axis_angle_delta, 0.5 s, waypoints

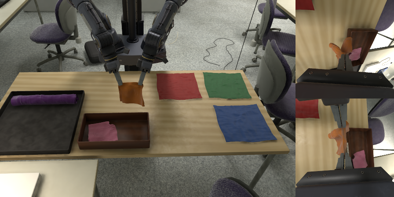R 569 -49 195, 33 30 -90, 94 0 34, 3. L 568 55 195, 33 -29 -90, 94 0 34, 2. Base. Camera 1501 57 927, -74 3 -67, 3 100 1

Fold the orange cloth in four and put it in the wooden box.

right position: 4.0 -0.1 0.0; rotation: -0.03 -1.00 -0.01 6.0; gripper: 0.0
left position: 4.0 -0.1 0.0; rotation: -0.04 -1.00 -0.01 6.0; gripper: 0.0
base: 0.0 0.0 0.0
